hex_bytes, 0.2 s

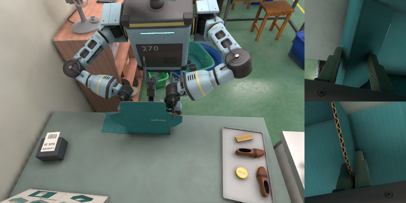R -219 922 560, -2 95 -33, -100 0 8, 3. L 6 867 555, -15 99 0, -99 -15 6, 41. Base. Camera 1280, -7 79 61, 100 9 0

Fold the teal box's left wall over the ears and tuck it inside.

800800800800800800FEF81D7A18BA95C8AC803C1F800800800
